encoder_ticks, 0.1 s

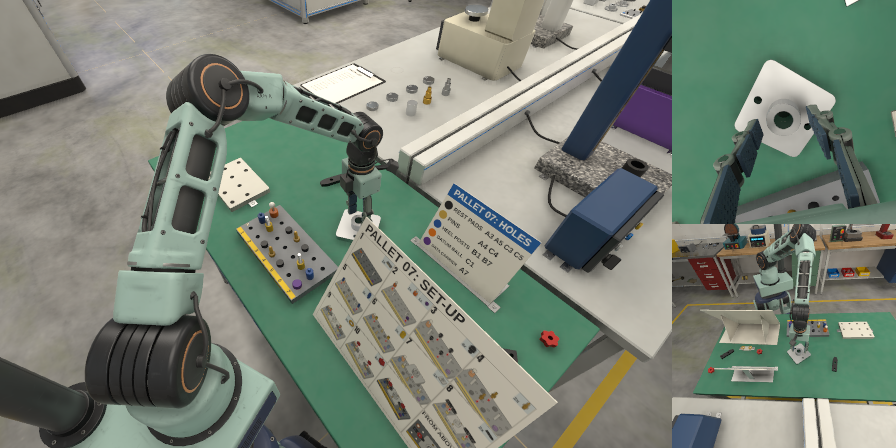R joints -25 58 -42 86 45 53 3, 597 -19 920, 0 0 -100, -56 -83 0, 60. Torso joints 447. Base. Camera 11 -274 1655, 56 31 -77, 47 -88 -2
1769,2712,1574,3022,2559,2656,2080,60,447,0,0,2048

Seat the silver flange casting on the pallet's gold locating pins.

1775,2727,1584,3020,2566,2642,2077,60,447,0,0,2048
